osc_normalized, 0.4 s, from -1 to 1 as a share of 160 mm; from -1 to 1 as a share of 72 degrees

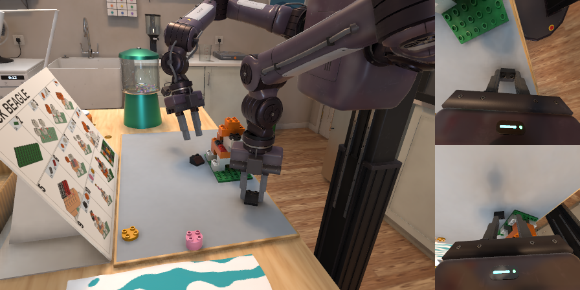R 452 -103 78, -20 32 -93, -85 -52 0, 37. L 361 161 27, 0 0 -100, -89 46 0, 31. Base. Camera 614 698 410, -26 -87 -41, -96 27 5

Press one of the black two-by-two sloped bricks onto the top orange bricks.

[0.000, 0.000, 0.000, 0.000, 0.000, 0.000, 0.32, 0.004, -0.023, 0.149, -0.001, 0.001, -0.020, 1.00, 0.000, 0.000, 0.000]
